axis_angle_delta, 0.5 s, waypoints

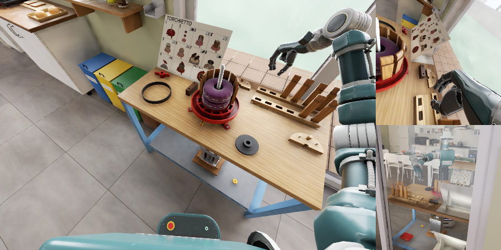R 686 -338 216, 0 3 -100, 91 42 1, 24, tips 15 27 125, 23 67 125, 6 66 126, -10 41 65, -22 40 59. Base. Camera 126 0 573, 58 4 -81, 6 -100 0

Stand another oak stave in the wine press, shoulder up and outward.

position: 4.0 -11.7 -2.0; rotation: -0.02 0.01 -1.00 44.3; gripper: 2.5; thumb: 0.0 0.0 0.0; index: 0.0 0.0 0.0; middle: 0.0 0.0 0.0; ring: 0.0 -0.1 0.1; little: 0.0 0.0 0.1
